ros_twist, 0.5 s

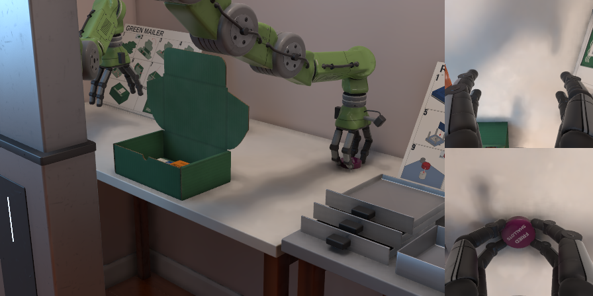R 662 -212 797, 0 0 -100, -100 0 0, 37, tips 19 -26 146, 18 26 146, -18 25 146, -18 -28 146. L 406 438 903, 3 0 -100, 100 0 3, 126, tips 19 74 147, 18 -73 147, -18 -74 147, -18 74 146. Base. Camera -684 -1072 1373, 67 66 -33, 70 -71 -1

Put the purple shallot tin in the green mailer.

right_twist: {linear: {x: -0.078, y: -0.066, z: 0.182}, angular: {x: 0.00, y: 0.00, z: 0.00}}
right_gripper: {position: 0.021}
right_thumb: {thumb_x: 0.000, thumb_y: 0.000, thumb_z: 0.000}
right_index: {index_x: 0.000, index_y: 0.000, index_z: 0.000}
right_middle: {middle_x: 0.000, middle_y: 0.000, middle_z: 0.000}
right_ring: {ring_x: 0.000, ring_y: 0.000, ring_z: 0.000}
left_twist: {linear: {x: -0.001, y: 0.000, z: 0.000}, angular: {x: 0.00, y: 0.00, z: 0.00}}
left_gripper: {position: 0.126}
left_thumb: {thumb_x: 0.000, thumb_y: 0.000, thumb_z: 0.000}
left_index: {index_x: 0.000, index_y: 0.000, index_z: 0.000}
left_middle: {middle_x: 0.000, middle_y: 0.000, middle_z: 0.000}
left_ring: {ring_x: 0.000, ring_y: 0.000, ring_z: 0.000}
cmd_vel: {linear: {x: 0.000, y: 0.000}, angular: {z: 0.000}}
